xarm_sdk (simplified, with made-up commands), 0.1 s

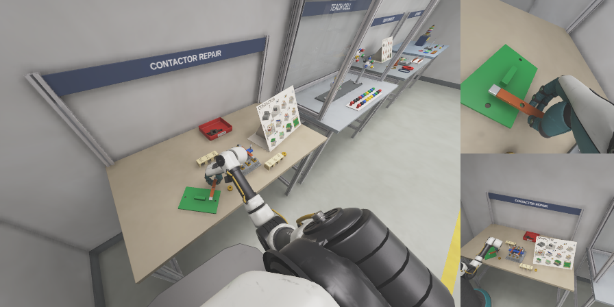R 471 -203 51, 0 0 -100, 65 76 0, 11, tips 15 34 124, 24 59 126, 6 59 125, -10 41 57, -22 41 51. Base. Head -32 46. Camera 60 -46 709, 59 -36 -72, -52 -85 0
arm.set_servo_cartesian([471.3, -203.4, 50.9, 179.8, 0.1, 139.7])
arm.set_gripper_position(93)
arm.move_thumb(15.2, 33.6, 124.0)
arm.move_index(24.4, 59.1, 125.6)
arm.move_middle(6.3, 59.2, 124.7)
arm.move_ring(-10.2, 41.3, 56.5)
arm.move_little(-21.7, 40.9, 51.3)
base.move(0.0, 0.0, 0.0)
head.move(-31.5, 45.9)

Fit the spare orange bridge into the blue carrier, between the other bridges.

arm.set_servo_cartesian([471.1, -203.3, 50.7, 179.9, -0.1, 139.7])
arm.set_gripper_position(0)
arm.move_thumb(17.4, 55.5, 115.6)
arm.move_index(22.0, 47.4, 121.3)
arm.move_middle(5.3, 49.6, 120.9)
arm.move_ring(-10.3, 42.4, 56.0)
arm.move_little(-21.4, 41.4, 50.7)
base.move(0.0, -0.1, 0.0)
